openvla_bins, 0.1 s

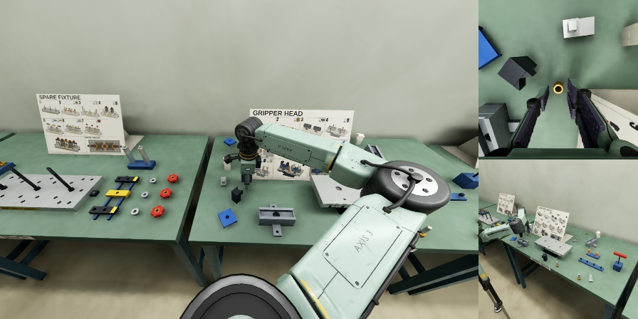R 30 96 652, 0 76 65, 3 -65 76, 33. Base. Head 1 41. Camera 537, 0 -76 -65

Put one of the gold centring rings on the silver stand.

128 130 130 128 128 128 69 128 128 128 128 128
